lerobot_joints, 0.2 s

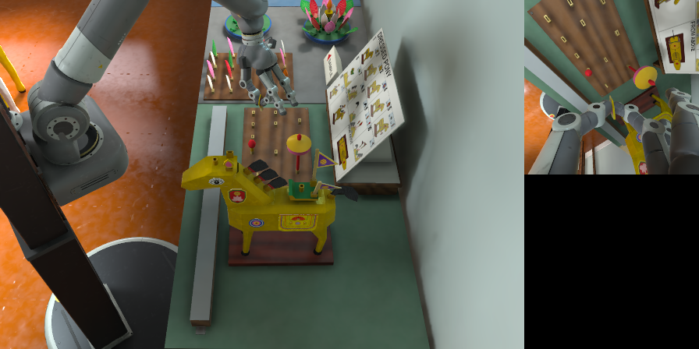R joints 11 37 22 101 -54 67 82, 595 -28 258, -7 -29 -95, 35 -90 25, 0, tips 0 -10 175, 30 98 175, 0 9 177, -30 99 175. Torso joints 824. Base. Camera -23 -949 1266, 35 52 -78, 82 -57 -1
{"j1.pos": 11.1, "j2.pos": 36.9, "j3.pos": 21.5, "j4.pos": 100.7, "j5.pos": -53.6, "j6.pos": 66.7, "j7.pos": 82.2, "grip.pos": 0, "thumb_x.pos": 0.0, "thumb_y.pos": -10.0, "thumb_z.pos": 175.1, "index_x.pos": 30.3, "index_y.pos": 98.2, "index_z.pos": 175.3, "middle_x.pos": 0.0, "middle_y.pos": 9.4, "middle_z.pos": 177.3, "ring_x.pos": -30.3, "ring_y.pos": 98.7, "ring_z.pos": 175.0, "t1.pos": 824.3, "forward.pos": 0.0, "left.pos": 0.0, "turn_left.pos": 0.0}

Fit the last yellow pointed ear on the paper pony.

{"j1.pos": 13.2, "j2.pos": 31.8, "j3.pos": 20.2, "j4.pos": 104.0, "j5.pos": -51.3, "j6.pos": 70.0, "j7.pos": 83.3, "grip.pos": 0, "thumb_x.pos": 0.0, "thumb_y.pos": 8.5, "thumb_z.pos": 165.2, "index_x.pos": 30.3, "index_y.pos": 97.7, "index_z.pos": 175.5, "middle_x.pos": 0.0, "middle_y.pos": -20.5, "middle_z.pos": 160.4, "ring_x.pos": -30.3, "ring_y.pos": 98.2, "ring_z.pos": 175.2, "t1.pos": 824.3, "forward.pos": 0.0, "left.pos": 0.0, "turn_left.pos": 0.0}
